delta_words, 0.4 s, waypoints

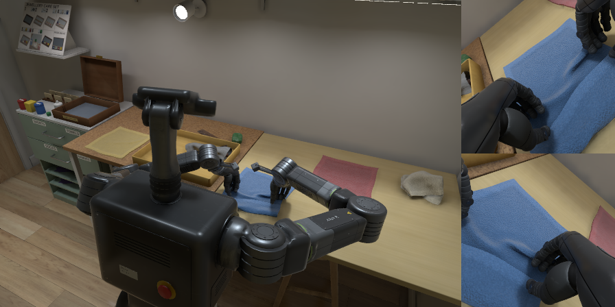R 161 817 954, -15 99 -5, 26 9 96, 20, tips 15 30 124, 21 64 125, 4 65 125, -12 65 122, -27 67 109. L 0 817 999, 6 99 -14, -57 -9 -82, 20, tips 15 -29 125, 21 -64 125, 4 -65 125, -12 -64 122, -28 -67 109. Base. Camera 1602, 0 54 84, 100 1 0

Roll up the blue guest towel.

R left 1 away 1 tipaway 1 open 1t500500500i500500500m500500500r500500500l500500500 L left 4 near 6 tipright 1 close 1t500500500i500500500m500500500r500500500l500500500 B500500500
